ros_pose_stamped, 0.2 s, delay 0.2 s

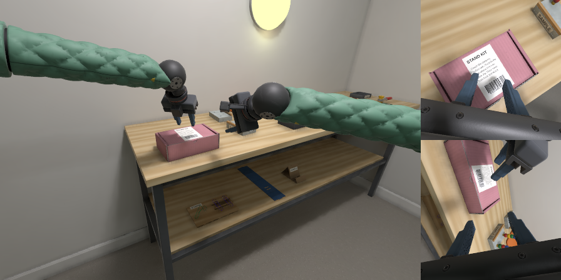R 783 -158 159, 80 33 -50, 46 18 87, 60. L 880 -23 124, 47 -18 -87, -37 -93 -1, 45. Base. Head -8 24. Camera 154 -16 386, 90 -12 -42, -14 -99 0
right_pose: {position: {x: 0.7826, y: -0.1581, z: 0.1587}, orientation: {x: 0.484, y: 0.718, z: 0.416, w: 0.278}}
right_gripper: {position: 0.0602}
left_pose: {position: {x: 0.8796, y: -0.0231, z: 0.1240}, orientation: {x: 0.949, y: -0.181, z: 0.255, w: 0.045}}
left_gripper: {position: 0.0447}
base: {forward: 0.0000, left: 0.0000, turn_left: 0.000}
head: {pan: -0.138, tilt: 0.427}

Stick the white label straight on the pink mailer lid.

right_pose: {position: {x: 0.7822, y: -0.1569, z: 0.1588}, orientation: {x: 0.484, y: 0.718, z: 0.416, w: 0.278}}
left_pose: {position: {x: 0.8426, y: 0.0170, z: 0.1860}, orientation: {x: 0.949, y: -0.181, z: 0.255, w: 0.045}}
left_gripper: {position: 0.0597}
base: {forward: -0.0001, left: 0.0000, turn_left: 0.000}
